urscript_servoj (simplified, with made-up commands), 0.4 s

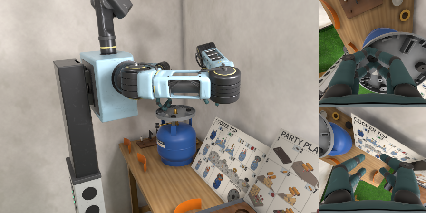R joints 87 47 -76 117 -98 90 -45, 461 -117 1119, 25 12 -96, 42 -91 0, 32, tips 19 -24 131, 19 24 131, -19 24 131, -19 -24 131. L joints 54 67 -62 122 75 -93 -150, 397 258 993, 0 0 -100, 93 -37 0, 0, tips 19 -1 127, 19 -8 133, -19 -2 129, -19 6 132. Torso joints 788. Base. Camera -209 -1041 1466, 39 87 -31, 90 -42 -5
right: servoj([1.5177, 0.8125, -1.3317, 2.0492, -1.7110, 1.5663, -0.7799])
right: rq_move(183)
right: set_thumb([0.019, -0.024, 0.131])
right: set_index([0.019, 0.024, 0.131])
right: set_middle([-0.019, 0.024, 0.131])
right: set_ring([-0.019, -0.024, 0.131])
left: servoj([0.9338, 1.1648, -1.0742, 2.1295, 1.3168, -1.6145, -2.6211])
left: rq_move(255)
left: set_thumb([0.019, -0.001, 0.127])
left: set_index([0.019, -0.008, 0.133])
left: set_middle([-0.019, -0.002, 0.129])
left: set_ring([-0.019, 0.006, 0.132])
set_torso([0.788])
set_base([0.000, 0.000, 0.0000])

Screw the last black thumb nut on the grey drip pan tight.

right: servoj([1.5175, 0.8136, -1.3315, 2.0498, -1.7109, 1.5660, -0.7803])
right: rq_move(184)
right: set_thumb([0.019, -0.023, 0.132])
right: set_index([0.019, 0.023, 0.131])
left: servoj([0.9468, 1.1603, -1.0621, 2.1330, 1.3335, -1.6359, -2.5805])
left: rq_move(243)
left: set_thumb([0.018, 0.014, 0.131])
left: set_index([0.019, -0.014, 0.132])
left: set_middle([-0.019, -0.014, 0.131])
left: set_ring([-0.019, 0.015, 0.132])
set_base([0.000, 0.000, 0.0003])
